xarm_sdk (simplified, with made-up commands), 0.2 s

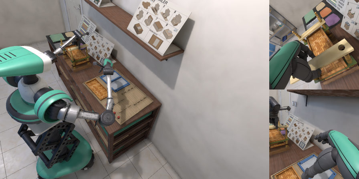R 531 -55 393, 10 64 -77, 84 36 41, 96, tips 15 -12 123, 21 106 124, 4 106 125, -13 107 122, -28 104 102. L 641 439 289, 3 -1 -100, -19 -98 0, 18, tips 15 -24 124, 15 -70 125, 6 -45 62, -10 -43 56, -22 -42 51. Base. Camera -139 -820 1191, 59 36 -72, 63 -77 12
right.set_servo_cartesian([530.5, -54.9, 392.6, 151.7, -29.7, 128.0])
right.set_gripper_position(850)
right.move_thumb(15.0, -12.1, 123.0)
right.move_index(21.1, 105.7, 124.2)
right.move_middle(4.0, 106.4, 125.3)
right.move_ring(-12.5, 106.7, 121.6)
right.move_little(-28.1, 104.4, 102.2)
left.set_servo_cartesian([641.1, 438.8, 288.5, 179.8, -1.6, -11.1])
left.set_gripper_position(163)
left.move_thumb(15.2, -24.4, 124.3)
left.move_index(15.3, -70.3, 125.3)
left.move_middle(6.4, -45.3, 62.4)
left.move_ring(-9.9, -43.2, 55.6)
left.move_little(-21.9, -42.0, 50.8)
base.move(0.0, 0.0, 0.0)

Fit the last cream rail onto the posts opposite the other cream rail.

right.set_servo_cartesian([530.5, -54.7, 392.6, 151.7, -29.7, 128.0])
right.move_thumb(14.9, -12.0, 123.1)
right.move_index(21.1, 105.6, 124.3)
right.move_middle(3.9, 106.3, 125.3)
right.move_ring(-12.6, 106.7, 121.6)
right.move_little(-28.2, 104.3, 102.2)
left.set_servo_cartesian([641.2, 437.4, 286.1, 179.8, -1.6, -11.1])
left.set_gripper_position(27)
left.move_thumb(16.4, -36.3, 121.5)
left.move_index(16.4, -58.4, 122.9)
left.move_middle(6.4, -44.6, 62.9)
left.move_ring(-10.0, -43.4, 55.5)
left.move_little(-21.2, -41.2, 51.5)
